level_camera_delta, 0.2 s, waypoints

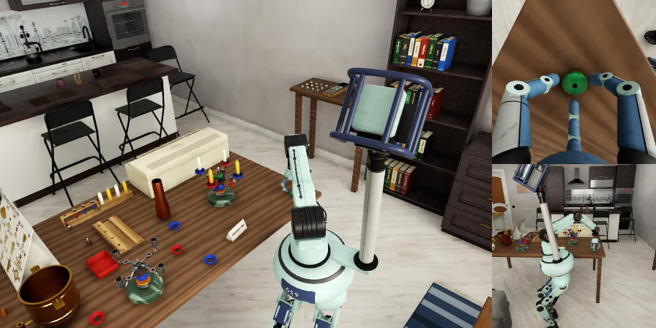R 200 1200 1670, 1 100 0, -50 1 -87, 53, tips 0 -34 147, 30 18 146, -30 17 147. Base. Camera 1230, -3 52 85, 100 6 0

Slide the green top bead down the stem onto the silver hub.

R500513500500500500501t500501500i500500500m500500500 B500500500
